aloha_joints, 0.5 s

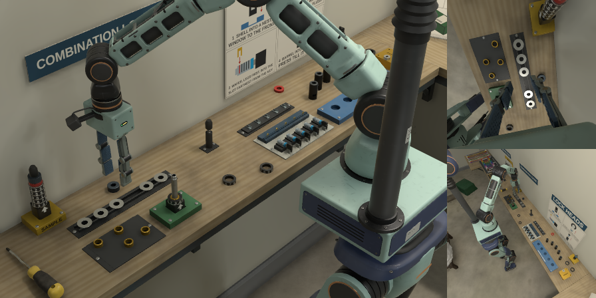R joints -25 44 20 83 -17 56 -43, 475 355 114, -1 -1 -100, 100 6 -1, 48. Torso joints 418. Base. Camera -614 1102 1154, 56 -57 -60, -71 -71 0
[-0.443, 0.776, 0.358, 1.454, -0.305, 0.979, -0.752, 0.35, 0.418, 0.000, 0.000, 0.000]

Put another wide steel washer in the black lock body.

[-0.460, 0.859, 0.326, 1.428, -0.314, 0.909, -0.701, 0.35, 0.418, 0.000, 0.000, 0.000]
